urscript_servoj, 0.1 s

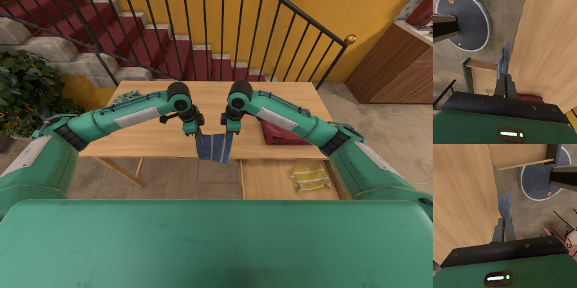R joints 58 26 -65 111 68 -101 -16, 499 -49 1095, -1 12 -99, -100 -2 1, 4. L joints 64 35 -73 115 74 -88 -15, 493 73 1099, 0 -21 -98, 100 0 0, 3. Torso joints 829. Base. Head 0 57. Camera 126 1 1606, 54 0 -84, 0 -100 0
servoj([1.0047, 0.4608, -1.1353, 1.9385, 1.1823, -1.7658, -0.2784]) # right
rq_move(246) # right
servoj([1.1147, 0.6151, -1.2697, 2.0117, 1.2965, -1.5403, -0.2536]) # left
rq_move(247) # left
set_torso([0.829])
set_base([0.000, 0.000, 0.0000])
set_head([0.0016, 1.0010])

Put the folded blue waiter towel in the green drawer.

servoj([1.0047, 0.4602, -1.1352, 1.9370, 1.1817, -1.7656, -0.2770]) # right
rq_move(251) # right
servoj([1.1147, 0.6154, -1.2695, 2.0103, 1.2974, -1.5398, -0.2565]) # left
rq_move(248) # left
set_base([-0.023, -0.058, 0.0002])
set_head([0.0017, 0.9993])
